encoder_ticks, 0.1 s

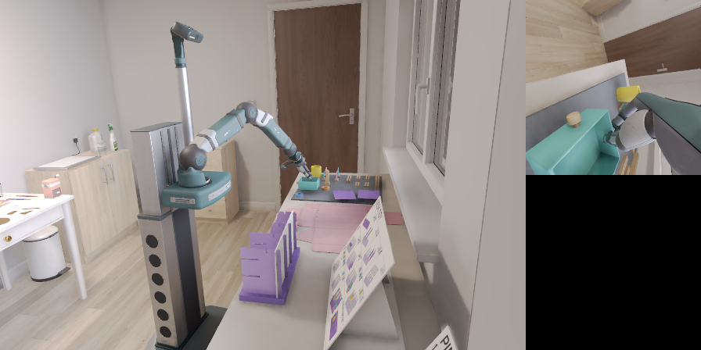R joints -63 56 78 1 -51, 399 639 77, 55 5 -83, -21 98 -8, 0, tips 14 41 124, 17 53 125, 6 52 125. Torso joints 649. Base. Camera 856 -1271 669, -35 90 -28, 94 35 -5
1327,2688,2937,2059,1466,0,14,41,124,17,53,125,6,52,125,649,0,0,2048

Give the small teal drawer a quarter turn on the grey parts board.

1326,2715,2931,2034,1466,0,13,69,111,20,36,117,5,42,119,649,0,0,2048
